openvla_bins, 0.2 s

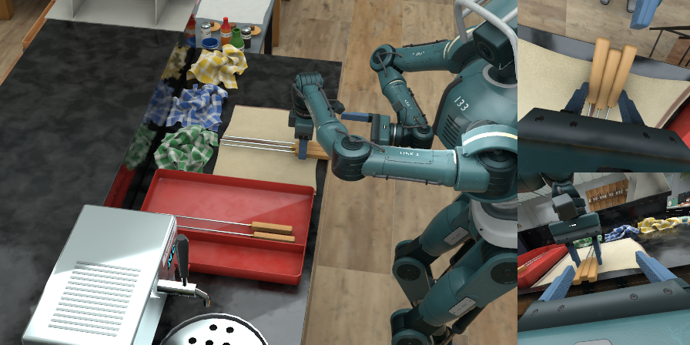R 231 -116 2082, -99 -11 10, 15 -66 73, 110. L 122 -67 2078, -2 74 67, -16 66 -74, 53. Base. Camera 1359, 1 -74 -67

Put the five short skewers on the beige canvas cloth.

128 128 128 128 128 128 255 128 128 128 128 128 128 156 128 128 128
